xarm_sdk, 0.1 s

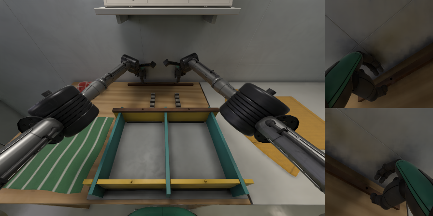R 826 -96 834, 20 5 -98, 98 -1 20, 32, tips 15 24 124, 24 71 125, 7 70 125, -10 40 66, -22 39 59. L 827 126 827, 20 -3 -98, -98 1 -20, 31, tips 15 -24 124, 23 -71 126, 6 -69 125, -10 -40 66, -21 -39 59. Base. Head 0 31. Camera 192 0 1200, 71 0 -71, 0 -100 0
right.set_servo_cartesian([825.6, -96.5, 833.6, 168.7, -2.7, 90.0])
right.set_gripper_position(282)
right.move_thumb(14.9, 23.7, 123.9)
right.move_index(23.8, 70.8, 125.0)
right.move_middle(6.5, 70.5, 125.2)
right.move_ring(-9.8, 40.1, 65.8)
right.move_little(-21.7, 38.8, 59.3)
left.set_servo_cartesian([827.3, 126.1, 826.6, -168.7, -1.5, -90.9])
left.set_gripper_position(277)
left.move_thumb(15.1, -23.6, 124.0)
left.move_index(23.5, -70.6, 125.6)
left.move_middle(6.3, -69.1, 125.2)
left.move_ring(-9.8, -40.2, 66.1)
left.move_little(-21.1, -38.9, 59.5)
base.move(0.0, 0.0, 0.0)
head.move(0.1, 31.5)

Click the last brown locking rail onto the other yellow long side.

right.set_servo_cartesian([826.8, -96.5, 832.0, 168.8, -2.7, 90.0])
right.set_gripper_position(286)
right.move_thumb(15.0, 23.4, 124.0)
right.move_middle(6.5, 70.9, 125.2)
right.move_ring(-9.8, 40.2, 65.7)
right.move_little(-21.5, 38.8, 59.2)
left.set_servo_cartesian([827.8, 126.0, 826.7, -169.1, -1.5, -91.1])
left.set_gripper_position(300)
left.move_thumb(14.9, -23.5, 124.0)
left.move_middle(6.5, -74.9, 125.8)
left.move_ring(-9.9, -40.5, 65.5)
left.move_little(-20.8, -38.9, 59.5)
base.move(-0.1, -0.1, 0.0)
head.move(0.0, 31.3)
